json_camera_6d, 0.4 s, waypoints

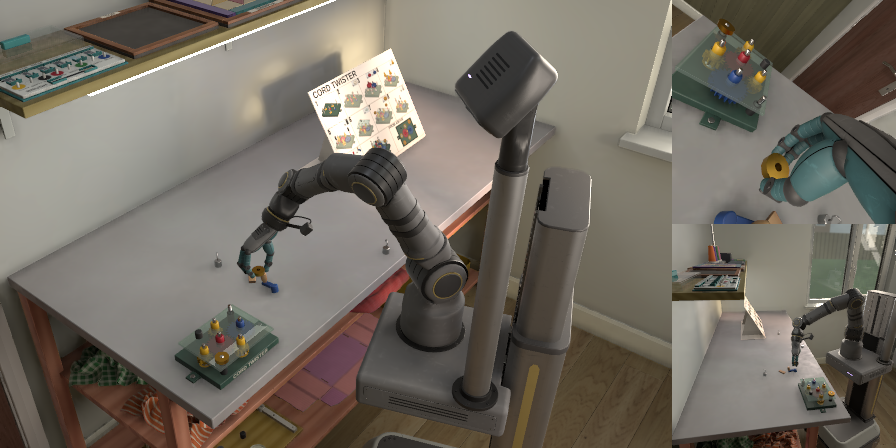R -179 105 1656, 0 83 56, -90 25 -37, 22, tips 13 21 105, 20 57 105, 6 56 105. Base. Camera 1110, 0 -82 -57
{"arm": {"position": [-0.179, 0.105, 1.656], "rotation": [0.446, 0.505, -0.739, -0.895, 0.251, -0.369], "gripper": 0.022, "thumb": [0.013, 0.021, 0.105], "index": [0.020, 0.057, 0.105], "middle": [0.006, 0.056, 0.105]}, "base": [0.000, 0.000, 0.000]}

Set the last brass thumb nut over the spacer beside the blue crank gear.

{"arm": {"position": [-0.230, 0.149, 1.581], "rotation": [0.540, 0.474, -0.695, -0.842, 0.305, -0.445], "gripper": 0.008, "thumb": [0.013, 0.032, 0.102], "index": [0.019, 0.052, 0.104], "middle": [0.005, 0.050, 0.103]}, "base": [0.000, 0.001, 0.001]}
